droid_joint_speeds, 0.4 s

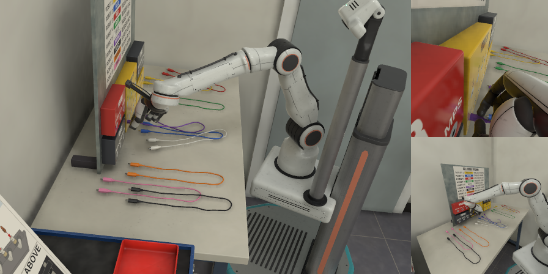R joints -46 23 87 -72 86 117, 632 330 68, 44 16 -88, 32 -95 -1, 0, tips 22 53 154, 26 80 157, 9 64 89, -14 61 79, -31 60 72. Torso joints 310. Base. Camera -102 1474 918, 30 -78 -55, -90 -42 11

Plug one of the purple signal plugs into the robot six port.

[-0.01, -0.02, 0.03, 0.00, 0.01, 0.00, 1.00, -0.003, -0.011, 0.007, -0.002, 0.009, 0.006, 0.000, 0.000, 0.000, 0.000, 0.000, 0.000, 0.000, 0.000, 0.000, 0.000, 0.001, 0.001, 0.000]
